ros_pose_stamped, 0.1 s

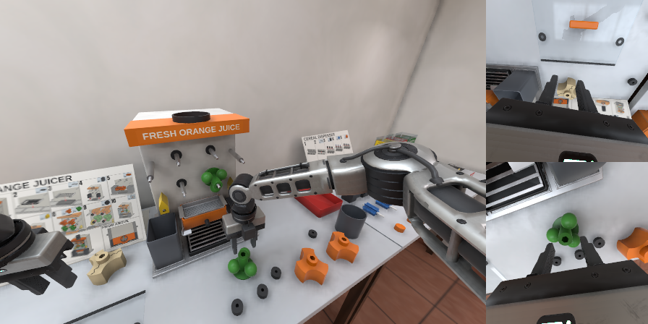R 470 -43 102, 0 -1 -100, 27 -96 1, 50. L 352 341 194, 15 0 -99, -15 99 -2, 36. Base. Camera 132 -8 542, 90 -8 -42, -9 -100 0
right_pose: {position: {x: 0.4703, y: -0.0431, z: 0.1023}, orientation: {x: 0.991, y: 0.136, z: 0.001, w: 0.006}}
right_gripper: {position: 0.0497}
left_pose: {position: {x: 0.3520, y: 0.3409, z: 0.1937}, orientation: {x: -0.077, y: 0.994, z: -0.003, w: 0.075}}
left_gripper: {position: 0.0358}
base: {forward: 0.0000, left: 0.0000, turn_left: 0.000}

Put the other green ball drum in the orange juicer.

right_pose: {position: {x: 0.4689, y: -0.0415, z: 0.0903}, orientation: {x: 0.991, y: 0.135, z: 0.002, w: 0.006}}
base: {forward: -0.0001, left: 0.0000, turn_left: 0.000}
